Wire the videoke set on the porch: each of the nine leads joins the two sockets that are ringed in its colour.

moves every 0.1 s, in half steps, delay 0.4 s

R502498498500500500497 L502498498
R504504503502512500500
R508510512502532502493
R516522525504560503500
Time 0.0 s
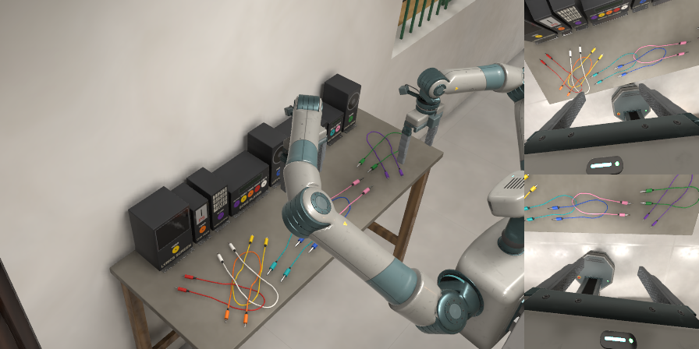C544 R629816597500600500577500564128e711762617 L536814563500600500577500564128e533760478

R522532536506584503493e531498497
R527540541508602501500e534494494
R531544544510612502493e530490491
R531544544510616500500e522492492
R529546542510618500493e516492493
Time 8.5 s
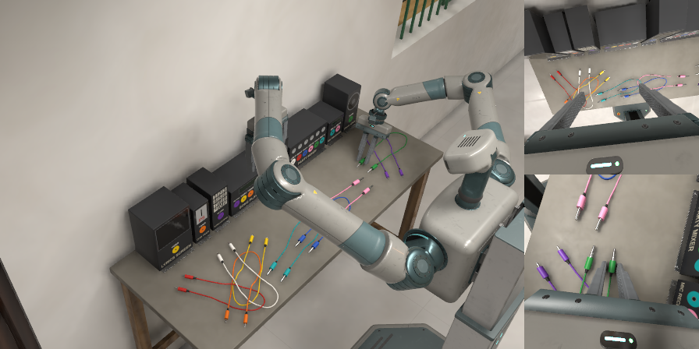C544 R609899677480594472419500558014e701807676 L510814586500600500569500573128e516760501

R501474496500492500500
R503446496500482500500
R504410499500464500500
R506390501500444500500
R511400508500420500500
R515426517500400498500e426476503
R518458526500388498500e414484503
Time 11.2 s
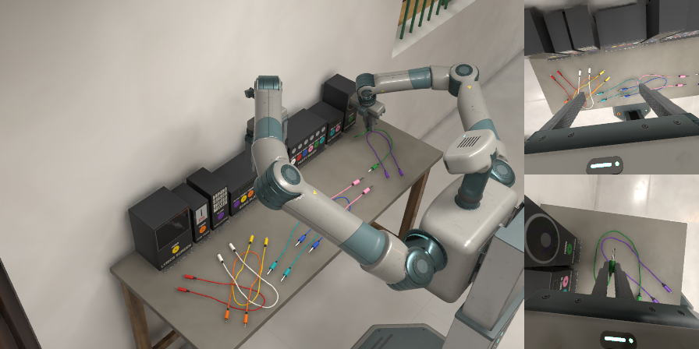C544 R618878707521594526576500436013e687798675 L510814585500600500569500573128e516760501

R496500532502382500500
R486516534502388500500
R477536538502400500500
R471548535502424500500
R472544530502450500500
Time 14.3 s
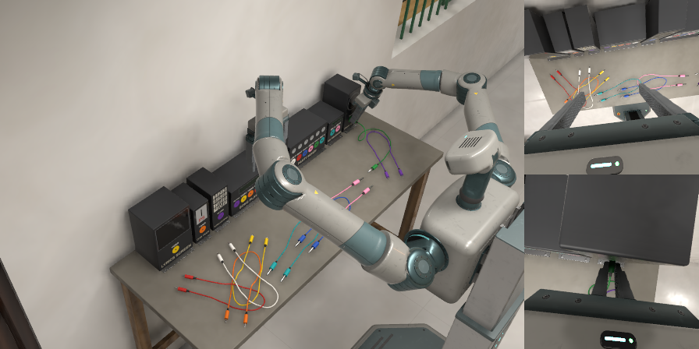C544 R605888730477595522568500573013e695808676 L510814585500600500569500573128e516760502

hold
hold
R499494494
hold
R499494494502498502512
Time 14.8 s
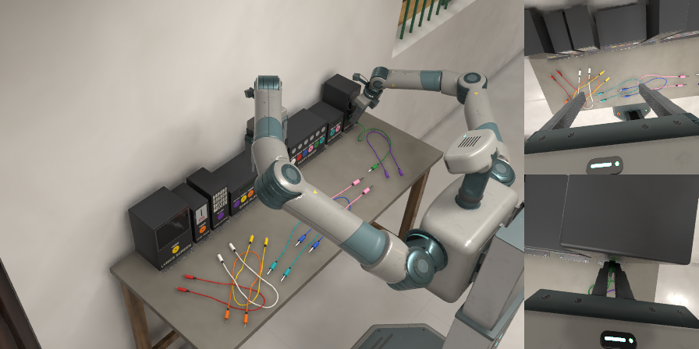C544 R605888730477595523568499573013e696808676 L509814586500600500569500573128e516760502

hold
hold
R503496496500500500500
R503494496500502500500
R508476491500506500500
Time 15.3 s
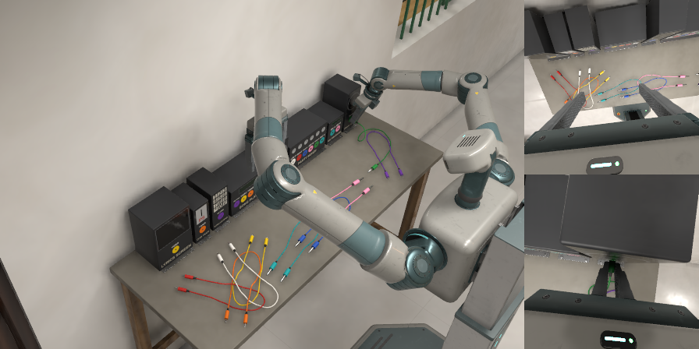C544 R605888730476594523568499573015e697808676 L510814586500600500569500573128e516760501

R515454484500514500500
R523438472500540500500e511464494
R527436462500568500500e503456492
R526454456500592500500e485458495
R525474454500604500500e466464498
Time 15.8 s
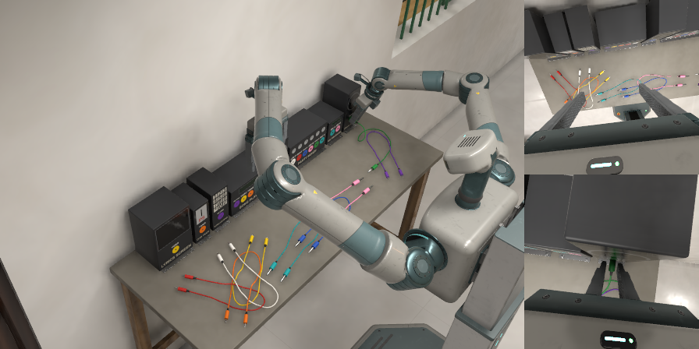C544 R606887729476594524569500573025e698808676 L510814586500600500569500573128e516760501

R525488454500612500500
R525494452500616500503
R525496450502618500500
R526496448502618500500
R524498445502620500500
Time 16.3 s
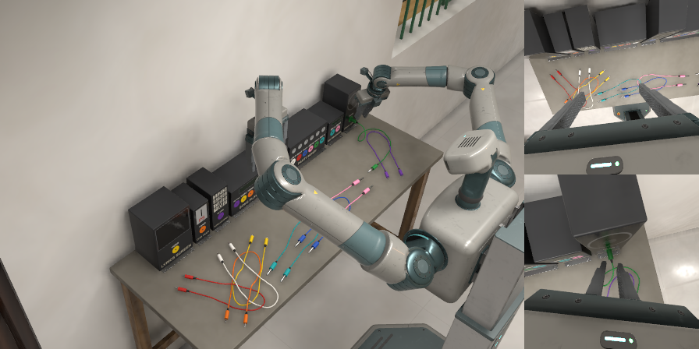C544 R611877722488594532594500535025e699800675 L510814585500600500569500573128e516760501

R523498443500620500500e429492499
R521498441500620500500e435494498
R521498441500618500500e445496498
R519496438500618500500
R517496438500618500503
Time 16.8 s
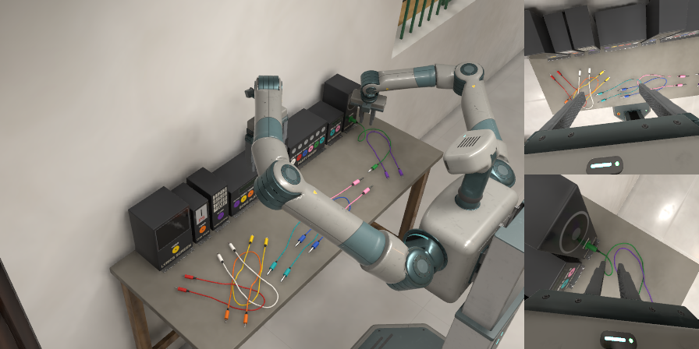C544 R616877713514594531590501456028e688797675 L510814586500600500569500573128e516760501

R515498438500618500500
R513498437500620500500
R511498439500620500500e504510503
R511498439500620500500e520504502
R509498441498618500500
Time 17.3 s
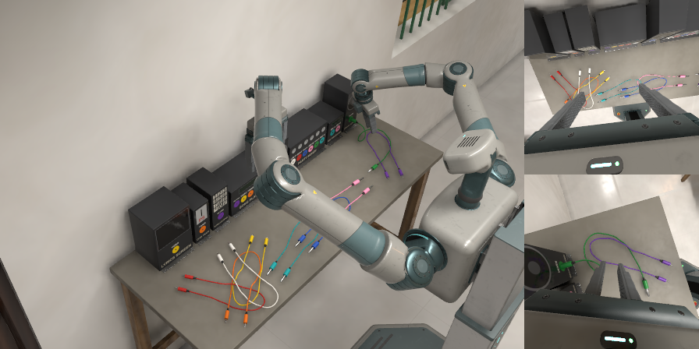C544 R620877701532594510528501404031e680796675 L510814585500600500569500573128e516760501

R507496440498618500500
R504496442498618500500
R502496443500618500500
R502498443500620500500e582502495
R502498445500620500503e591500490
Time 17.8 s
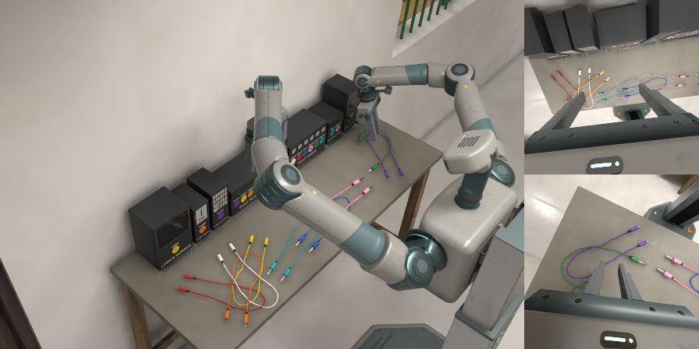C544 R622877689529594483448500414031e683798675 L510814585500600500569500573128e516760501

R501498447498620500500e594502487
R503502452498618500500e594508485
R499518459498616502500e588514484
R499538469498610502500
R497548481498594502500
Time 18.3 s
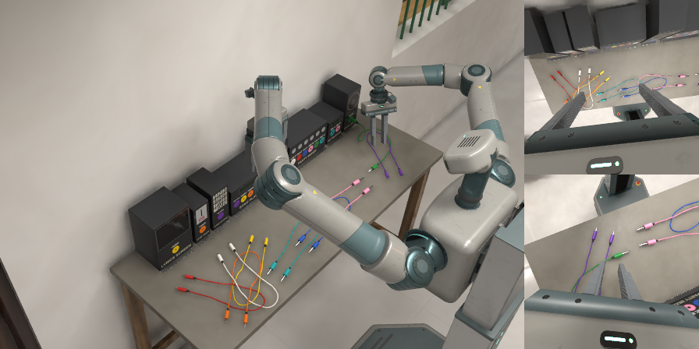C544 R622877678507594468402500480034e698798674 L510814586500600500569500573128e516760501

R498548489498572502500e542538493
R497534495500544500500e523532498
R498518498500522500500
hold
hold
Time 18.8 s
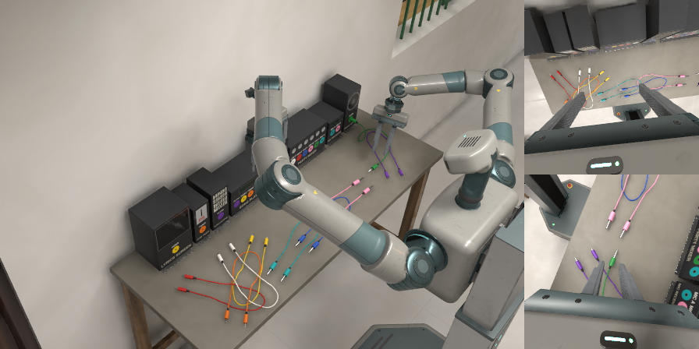C544 R623882671481594472416500555034e717801671 L510814585500600500569500573128e516760501

hold
hold
R497514493500502500495
R494532491500504500490
R490548488
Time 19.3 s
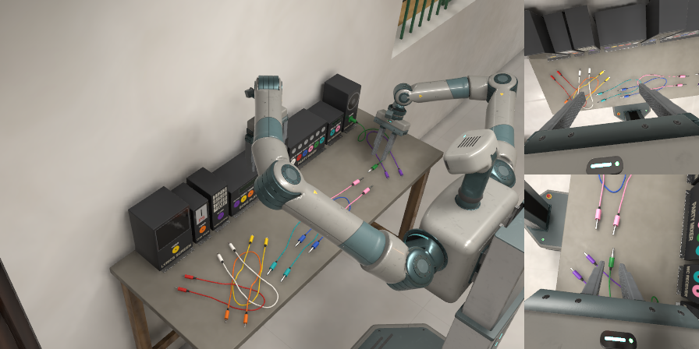C544 R622887671476594476429500570034e720805671 L510814586500600500569500573128e516760501

R490554488
R494550491500502500500
R497540493
R501526496
hold
hold
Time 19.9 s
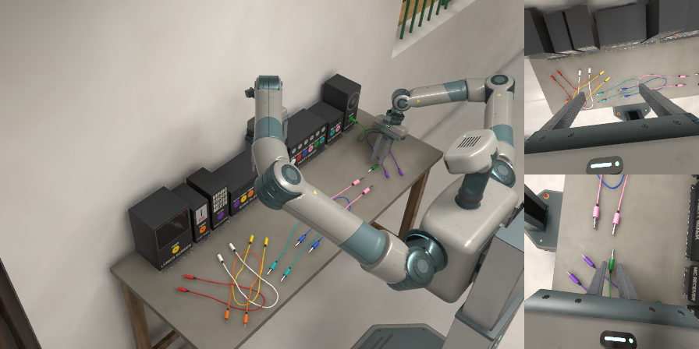C544 R621893670476594476430500571024e718807672 L510814586500600500569500573128e516760501

R500498498500500500475
hold
hold
hold
hold
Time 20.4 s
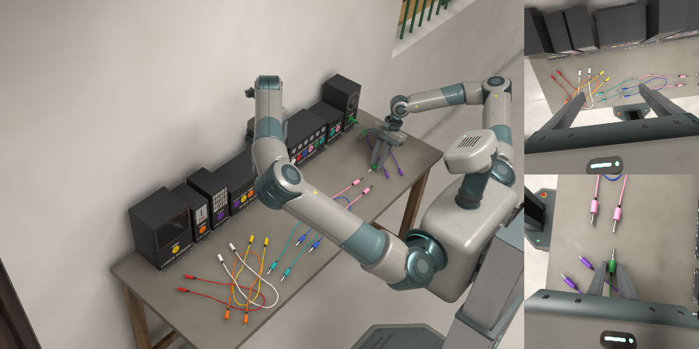C544 R621899669476594476430500572024e717809672 L510814586500600500569500573128e516760501

hold
R501472496502492500500
R501442496502482500500
R499406496500460500500e484466501
R495388495500438500500e460456505
R487400494500414500500e431456512
R481430494500396500500
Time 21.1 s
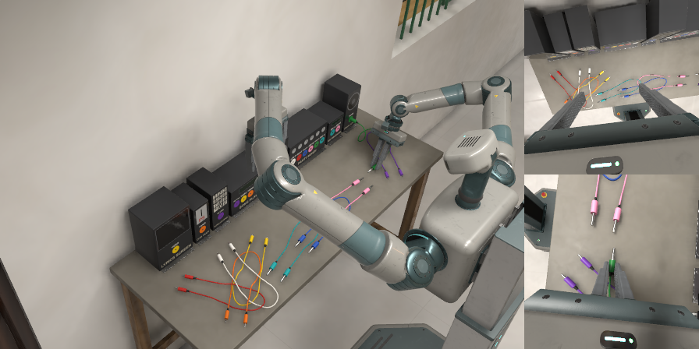C544 R621898669476594476430500571013e717809672 L510814586500600500569500573128e516760501

R474462495498386498500
R472484499498380498500
R472494499500378500500
R471496503500378500500e375492506
R471498503500378500500e380494501
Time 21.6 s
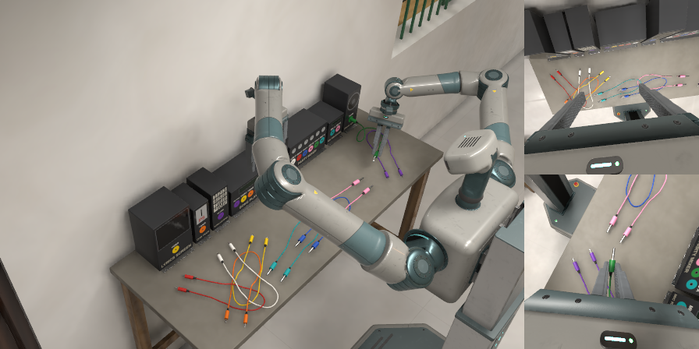C544 R619880669488594468406499534013e709802673 L510814585500600500569500573128e516760501

R470498507500378500500e387492496
R468498508500376500500e394498493
R468498510500376500500e408494489
R466498510500376500500e417498489
R463498512500378500500e429494487
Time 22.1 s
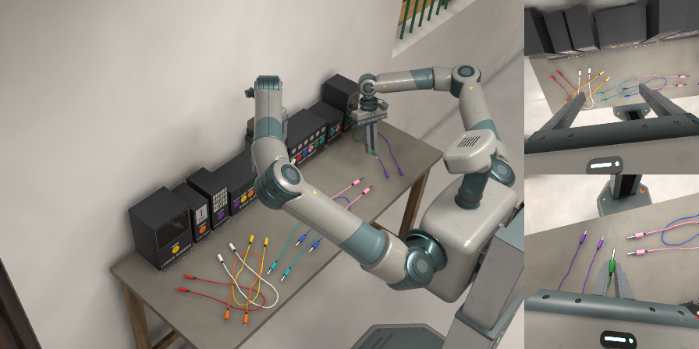C544 R613879670516594470412500453013e685800675 L510814586500600500569500573128e516760501

R461498513500378500500e443492488
R461498513500378500500
R459498513500378500500
R455498512500378500500
R453498512500378500500
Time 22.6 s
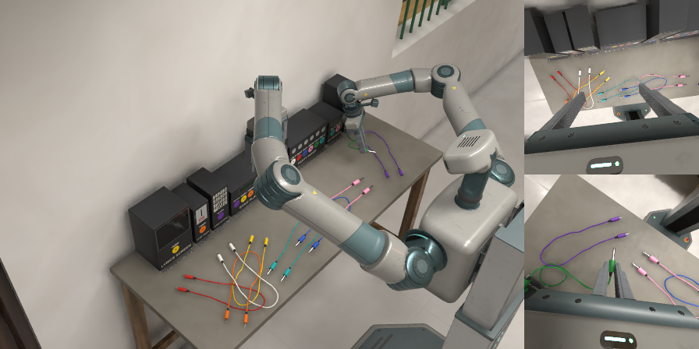C544 R607879672534594493479500402013e668799674 L510814585500600500569500573128e516760501

R453500510500378500500e496492497
R452500509502378500500
R450498507502378500500
R450498505502376500500
R449498503500376500500
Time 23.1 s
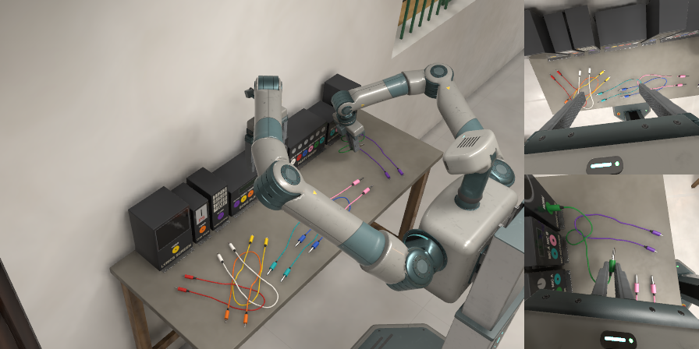C544 R598879675528594520559500420013e662797672 L510814585500600500569500573128e517760501

R449498501500376500500
R449500501500378500500e543514510
R444516506502384500500e535524510
R442536516502394500500e521534510
R449548521502420500500e505536507
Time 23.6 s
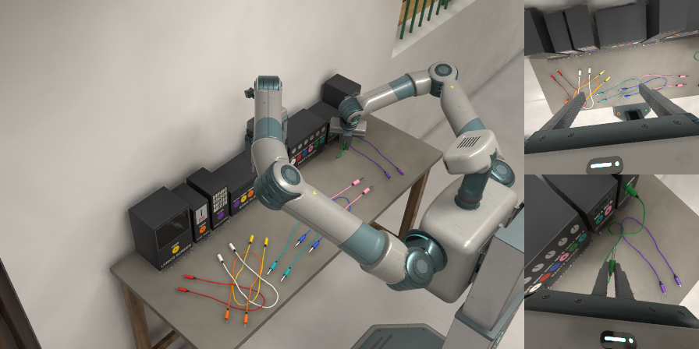C544 R588879677502594535600500493013e667797673 L510814585500600500569500573128e516760501

R462546521500448502500e495536505
R477532514500472502500
R489516506
hold
hold
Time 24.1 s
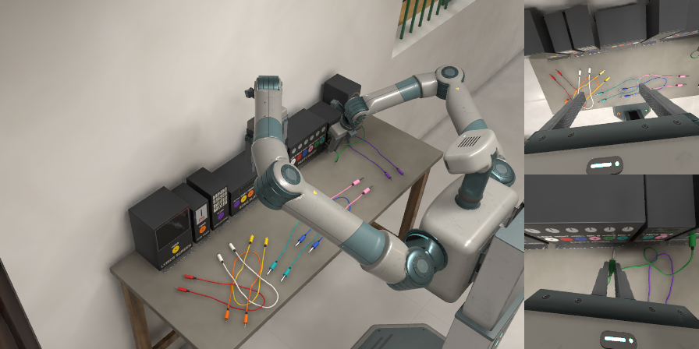C544 R576884679478594527577500564013e673801675 L510814585500600500569500573128e516760501

hold
hold
R495498503
R491498506
R486498512
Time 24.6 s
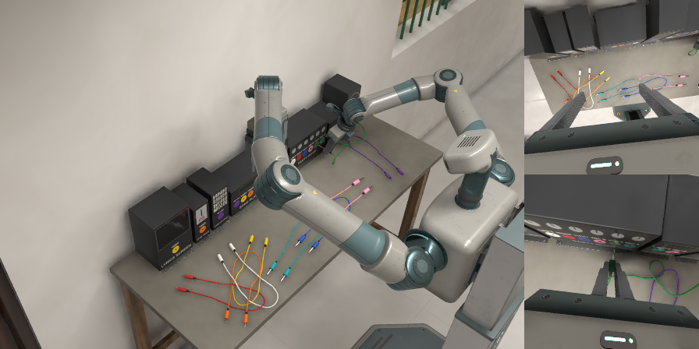C544 R573888681474594524569500573013e673804675 L510814585500600500569500573128e516760501

R485498514
R483498515
R483496517
R478498520502498500500
R478498520
R476498520
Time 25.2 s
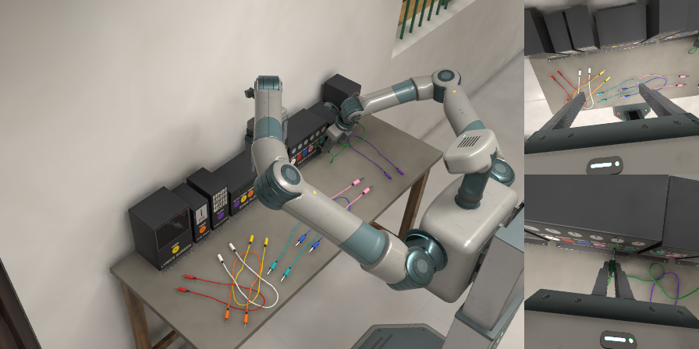C544 R571888682474594524569500573013e671805675 L510814585500600500569500573128e516760501

R476498520
R473498526
R471498525
R478498520
R481498517
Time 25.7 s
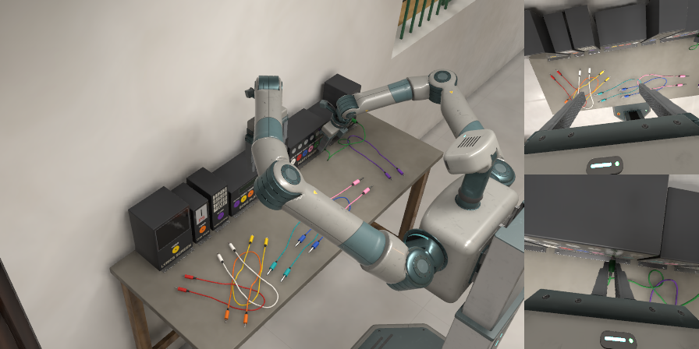C544 R568888686475594523568500573013e668805675 L510814585500600500569500573128e516760501

R493498507
R503498496503500505500
R505498495
hold
hold
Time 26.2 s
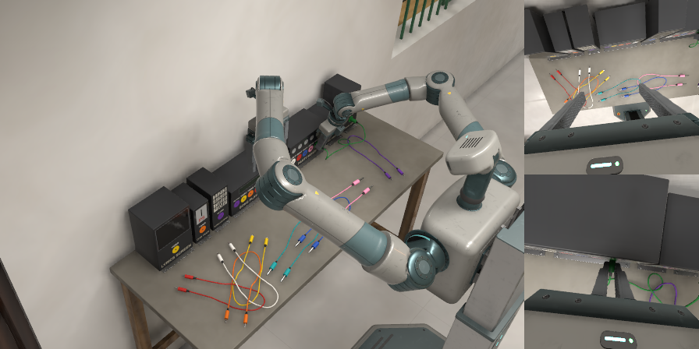C544 R566888688476595523568499573013e665806674 L511813585500600500569500573128e516760502

hold
hold
hold
R501496494500500500512
hold
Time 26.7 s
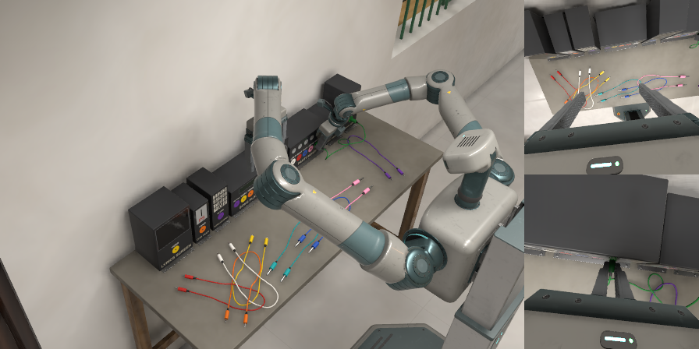C544 R566888688475594524568500573013e666806675 L509814586500600500569500573128e516760501

hold
hold
R505488497500502500500
R512466490500506500500
R525446472500518500500e511464496
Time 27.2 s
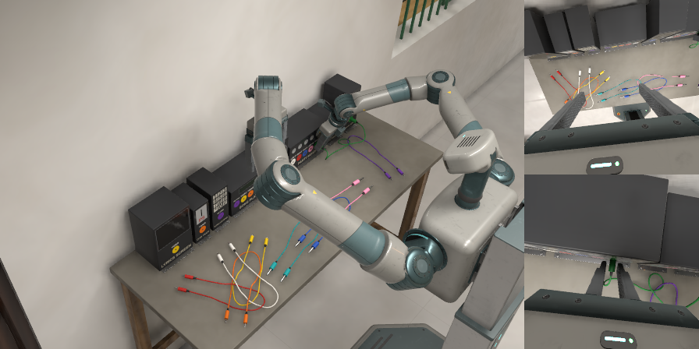C544 R566888687475594524568500573025e666806675 L510814585500600500569500573128e516760501

R544432449500536500500
R561440424500552500503
R572460403500568500500
R581482391500578500500
R584494383500582500500e468474488
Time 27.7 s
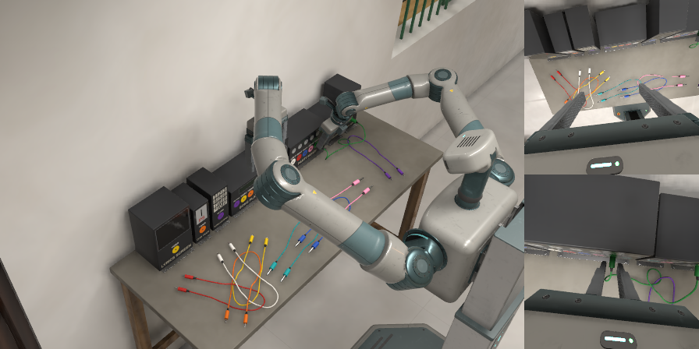C544 R569883685476594525572500569025e668803674 L510814586500600500569500573128e516760501

R587498382500584498503e458474486
R587498380500584498500e452478485
R587500378498586498500e444480482
R588500376498588500500
R582512385498592500500
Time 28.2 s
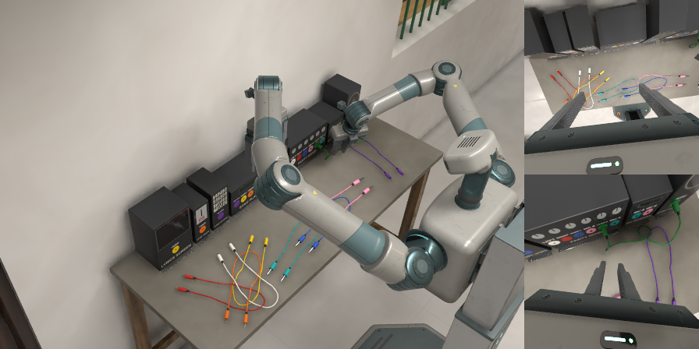C544 R583877665490594533596501528031e668795673 L510814585500600500569500573128e516760501

R572532397498598498500
R555548423498592498503
R535554452500578498500e456532494
R519544475500554498500
R510526490500530500500
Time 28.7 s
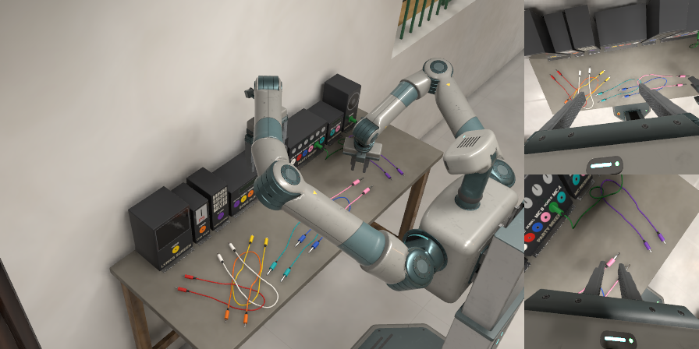C544 R598877644508594533597501474031e659791670 L510814585500600500569500573128e516760501

hold
hold
hold
hold
hold
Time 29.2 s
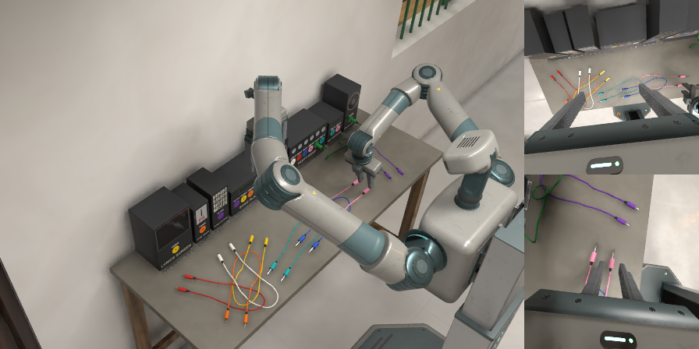C544 R606887634524594525572500431034e651796668 L509814585500600500569500573128e516760501

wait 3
R502500500
hold
hold
R504514501500500500495
R506532503500502500490
R509548506
R509554508
R507550505
R504540501
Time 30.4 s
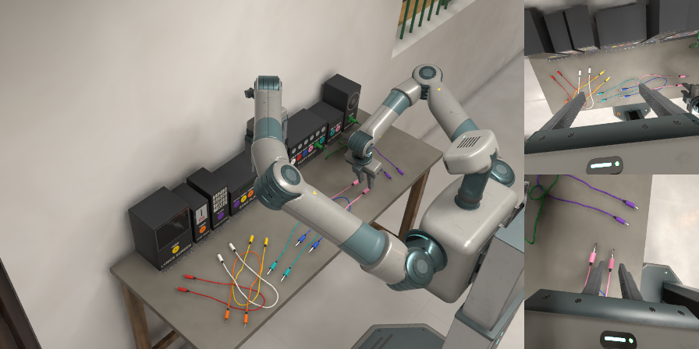C544 R606887634524594525572500430029e651796669 L510814585500600500569500573128e516760501

R502526498
hold
hold
R502500498500500500475
hold
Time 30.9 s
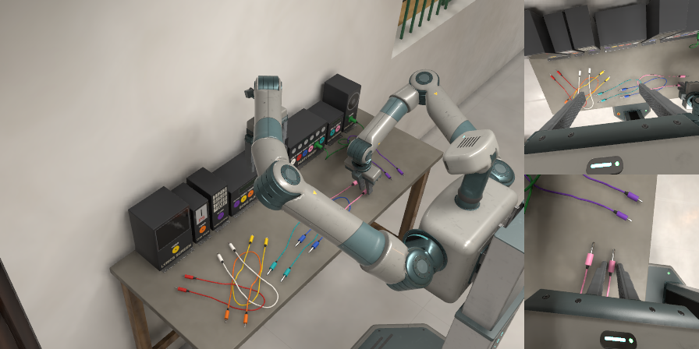C544 R607897635525594524571500430024e651803670 L510814585500600500569500573128e516760501

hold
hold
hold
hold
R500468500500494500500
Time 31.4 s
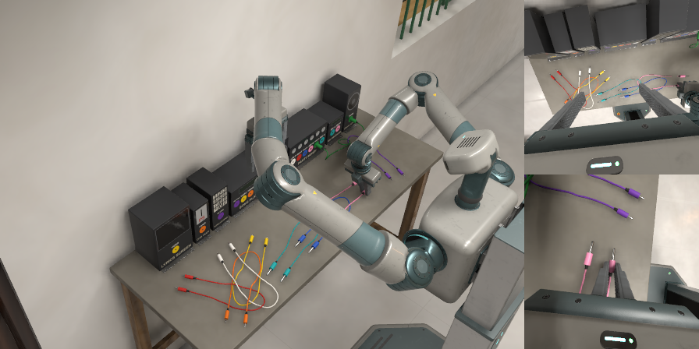C544 R607899635524594525571500430013e650804670 L510814585500600500569500573128e516760501

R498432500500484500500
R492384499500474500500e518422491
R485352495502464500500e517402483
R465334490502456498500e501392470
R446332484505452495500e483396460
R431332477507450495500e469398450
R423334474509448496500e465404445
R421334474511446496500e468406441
